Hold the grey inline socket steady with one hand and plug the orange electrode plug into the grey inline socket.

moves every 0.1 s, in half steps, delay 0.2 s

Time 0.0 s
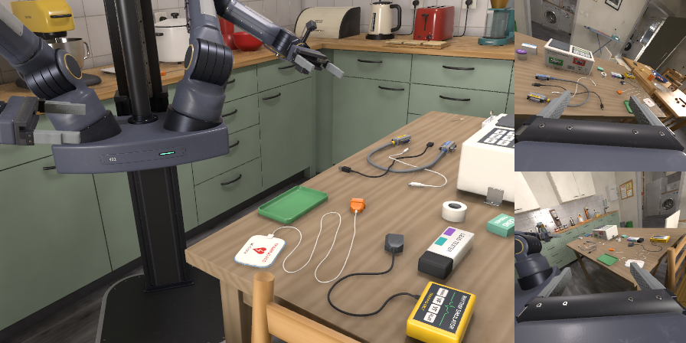C522 R414552463596518524521518404110e343484498 L547557583546527416421470447110e455499643

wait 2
L501496502
L505492503504500499500
L511488504507500499500
L515484505509500498500
L520478504510502496500e516468478
L523474502513502497500e520460472
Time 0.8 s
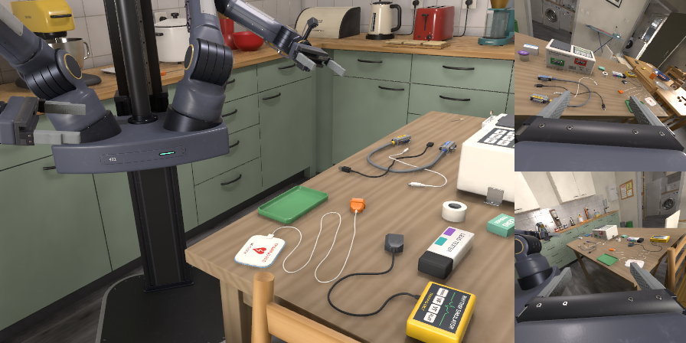C522 R414552463596518524521518404110e343484498 L549555584546530417421472446110e456497642

L527470498514502498500e522456468
L531466497516502497500e524456463
L535460491517504496500e527452455
L537456484519504494500e529450448
L540454473520506496500e534448441
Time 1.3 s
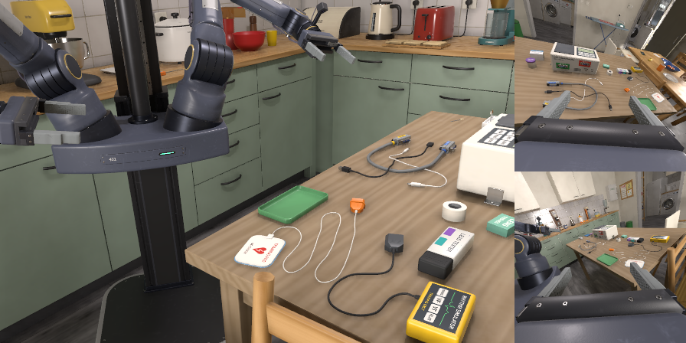C522 R414552463596518524521518404110e343484498 L556548584545540420419482445110e461487634

L541454462520508496500e539448435
L543454452520508496500e542450426
L541458441520510496500e544454422
L542462424520514496500e549460416
L540472415519514497500e550468411
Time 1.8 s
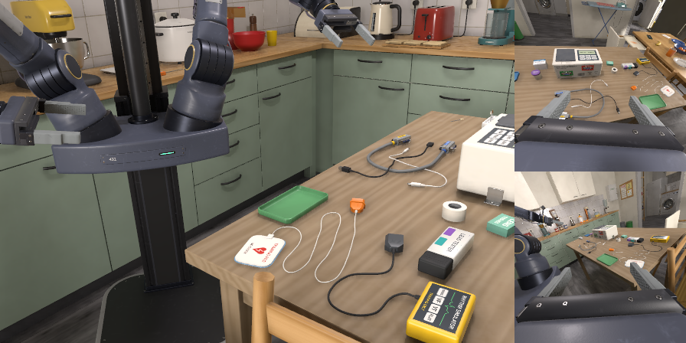C522 R414552463596518524521518404110e343484498 L567536574542553426415495448110e470473618

L538482404518516500500e554474406
L534490389518518500500e557480401
L530502379518520500500e557488398
L525516373518522500500
L521528368516524500500
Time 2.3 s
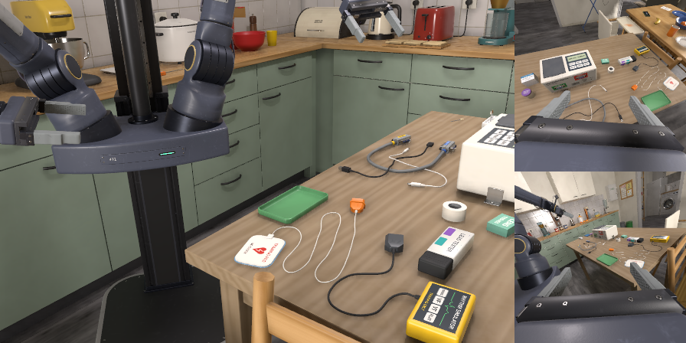C522 R414552463596518524521518404110e343484498 L577531548532565431408504462110e484465593

L517540361516524500500e557516395
L511554360514526498500e555526402
L504564364513526497500e552534407
L497572365510526496500e549542410
L488580367509526498500e547548414
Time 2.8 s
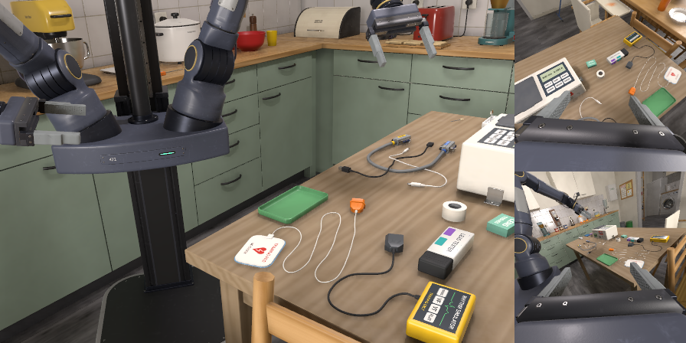C522 R414552462596518524521518404110e342484498 L582542512516576437402508485110e500468566

L482586373507526499500e546554418
L475588382504526499500e542556426
L470590391501524502500e537560433
L465590401500520503500e534562439
L461586412498518504500e528560447
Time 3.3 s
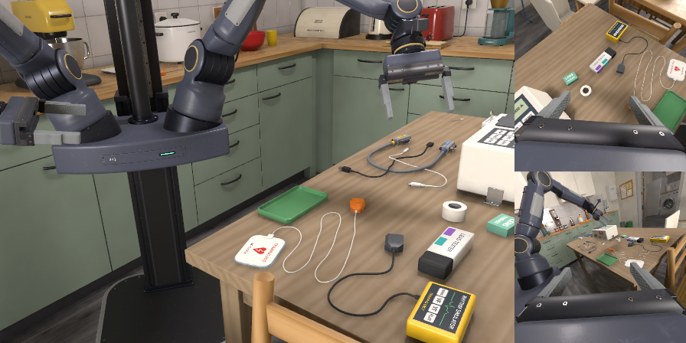C522 R414552463596518524521518404110e342483499 L578564478502580440401509509110e512481543

L459582422497516505500e525560452
L458576433497512505500e520556459
L460566445497510505500e517552467
L464558452497510505500e515548471
L467550459497508505500e513544475
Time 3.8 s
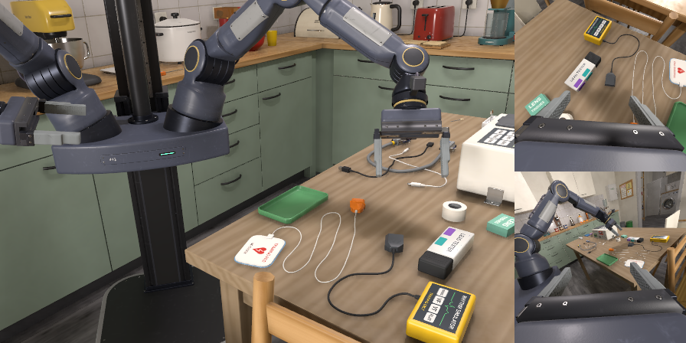C522 R414552463596518524521518404110e342483499 L568587456488579440403504524110e519497529

L471540470495506504500
L476532478497504503500
L483522483498502501500
L489512491498502501500
hold
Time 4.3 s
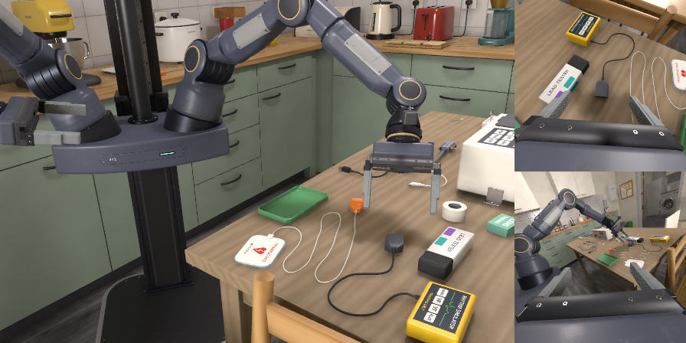C522 R414552463596518524521518404110e342483499 L560599446482577439404501530110e522507524

hold
hold
L498498501
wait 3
L497496503
hold
hold
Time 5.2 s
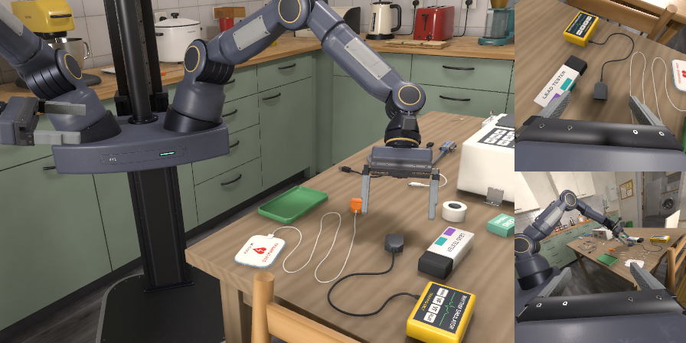C522 R414552463595518524521518404110e342483499 L559600445481577439405500530110e523509523

hold
L497506500500500500460
L496516498500500500460
L495526494500498500460
L495532491
L494534490500500500500
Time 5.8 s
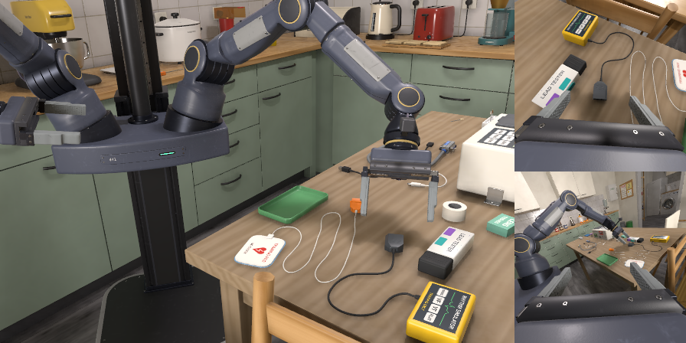C522 R414552463595518524521518404110e342483499 L559602445481577439405500530110e523509522

L495528491500500500460
L493520495500500500474
L496510498500500500460
L497504500500500500460
L500500500500500500460
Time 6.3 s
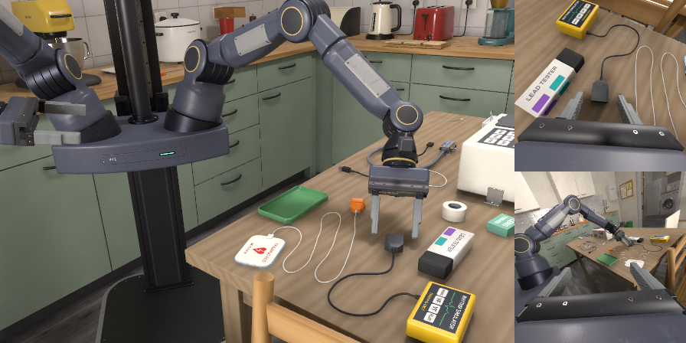C522 R414552463595518524521518404110e342483499 L558610443481577439404500530058e524515520

L498498501500500500468
R501500502500500500491 L498496501
R518504503497498503500 L494484505499502498500
R541510504491496505483 L488468510497508497500
R571520505487494509500 L479454518495522491500
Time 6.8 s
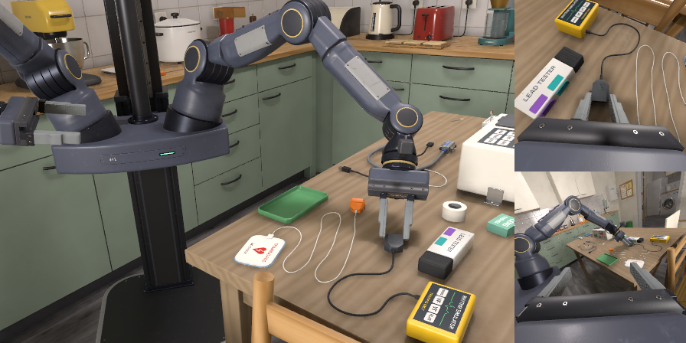C522 R414552463595518524521518404110e342483499 L558610442481577439404499530032e524516520

R592528502484494512491 L468452527494536487500
R606530503482492513500 L458456534493542485500
R607530505479492513491 L452464539491544484500
R605530505479494513500 L450474543490544485500
R609530504479494513492 L449480544488546486500
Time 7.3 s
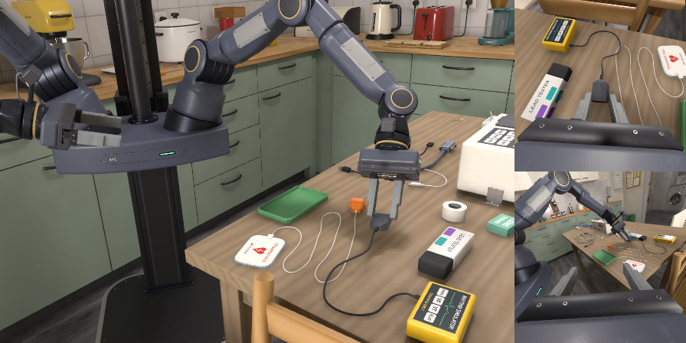C522 R434558463592528527525509404084e352485494 L551600448474576440414510550032e523506525

R608530502481496511500 L446488544488546489500
R609528504479496513491 L446492544487544491500
R606528503479496513500 L450498540487540491500
R607528505479496513500 L458500537488534492500
R606530503481498511500 L468504525493524495500
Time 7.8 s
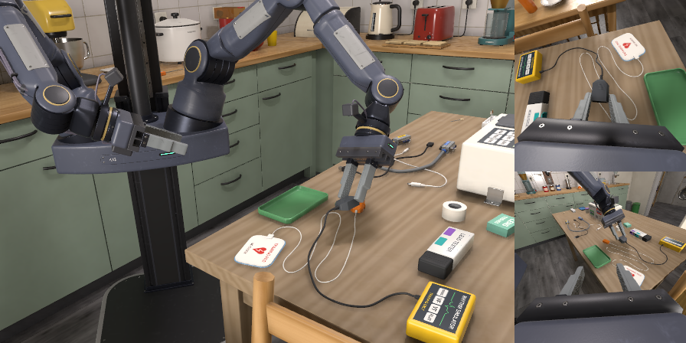C522 R462566464587543526531495405058e370488489 L538596459460574446442526577032e523499533

R606530503479498510500 L479502516495516497500
R603532503479498510500 L488502510
R606534503478498511500 L492500507498504501500
R603534500477500510500 L497498503500502500500
R605534502478500508500
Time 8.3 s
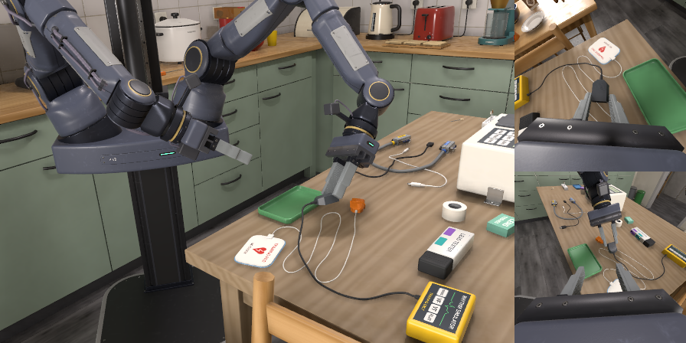C522 R491575465581556520536481409058e393495490 L531597464453572449460534585032e524497535

R592534502481500509500
R575530501484500506500
R554522501487500503500
R531514499491502502500
R514508498
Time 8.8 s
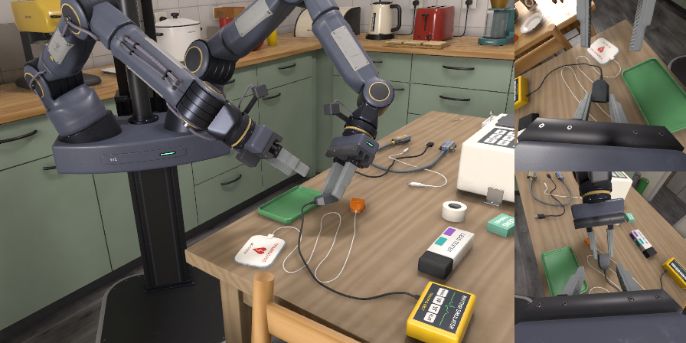C522 R517584465575565510539469414058e417506497 L531597465452572450461534586032e524497535

R506504500498500501500
hold
R498498501
hold
hold
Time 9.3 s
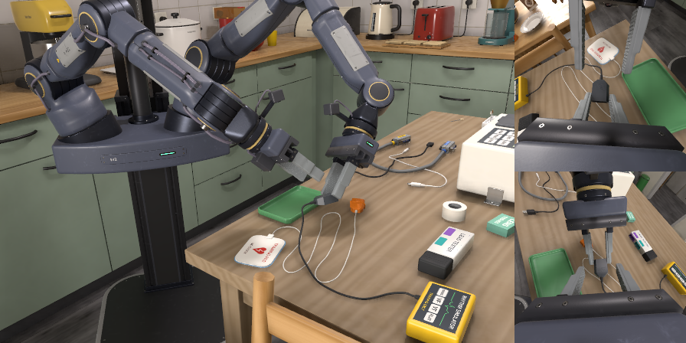C522 R522587465574567508540466415058e422510500 L531597465452572450461534586032e524497535

hold
hold
R494496502
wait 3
R501508502
R506518498
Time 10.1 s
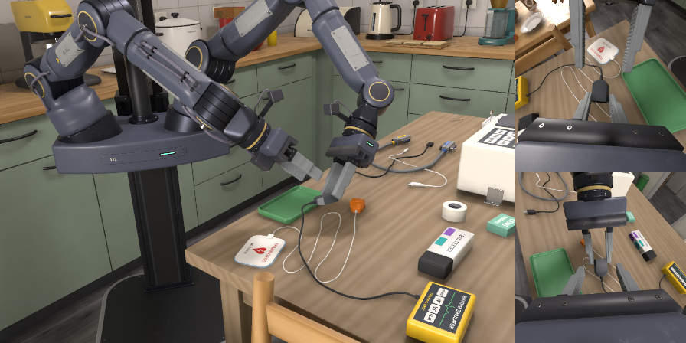C522 R522586465574567508539466415058e421509500 L531597465452572450461534586032e524497535

R510530496500498500500
R513534494
R512536495
R512530495
R507520496502500499500
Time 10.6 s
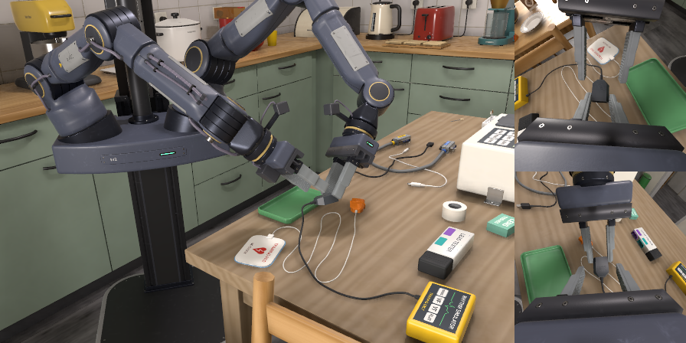C522 R524593464574567508540466415058e424515498 L531597465452572450461534586032e524497535

R504512499502500499460
R500504500500500500460
R498500501500500500460
hold
R497498503500500500460
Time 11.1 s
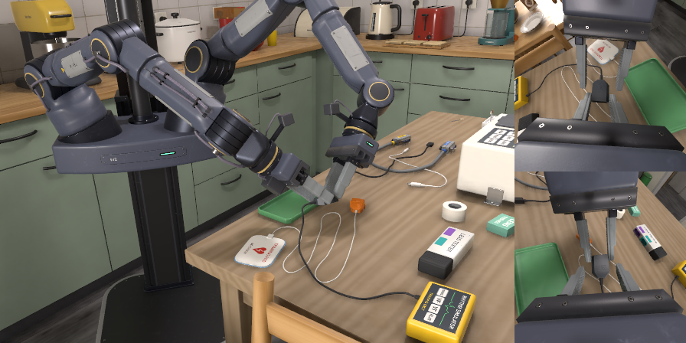C522 R526598463574567509541467415057e426522498 L531597465452572450461534586032e524497535

R497498503500500500463
hold
hold
L498498501500500500526
hold
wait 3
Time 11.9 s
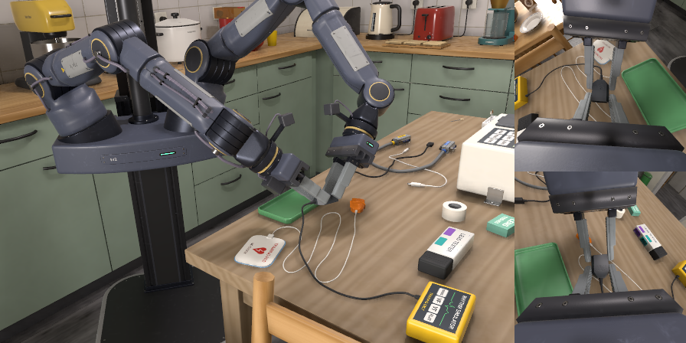C522 R526598463574567509540467415032e426522498 L531598465452572450461534586032e524498535

hold
R494496500 L497494503
R485494497499500498500 L502480511
R469490492e486480493 L507464520499502498500
R450482485 L511458525496516495500
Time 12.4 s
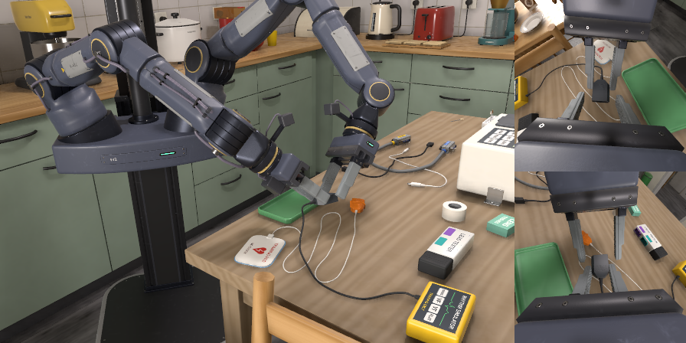C522 R526598463574567509541467415032e426522498 L531597465452572450461534586058e524497535

R435478480498502501500 L511462522493530492500
R432478477 L512474516486538483500
R443482483500502500500 L508484512478538474500
R460490490 L506490510475538468500
R472496495 L508492509477538464500
